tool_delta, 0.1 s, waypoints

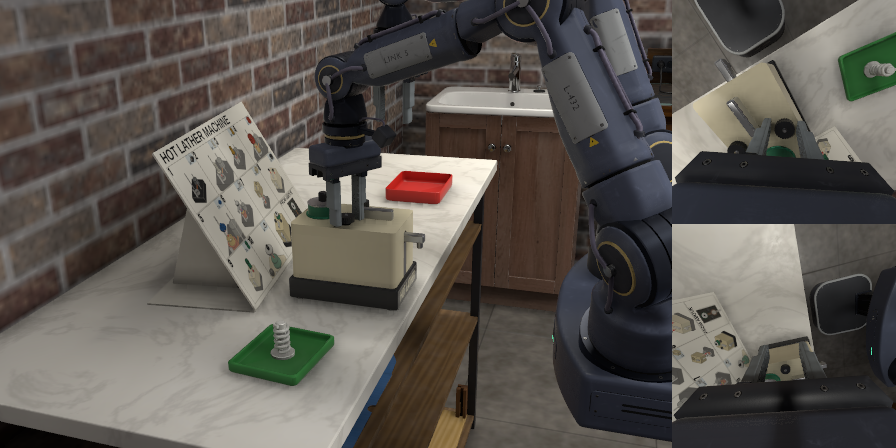R 95 281 1334, 0 100 1, 88 0 -47, 41. L 6 403 1153, 0 100 0, -80 0 -60, 35. Base. Camera 555, -1 34 94, 100 3 0

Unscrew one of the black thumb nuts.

R500499500499500498500 L499501501500500501499 B501500500
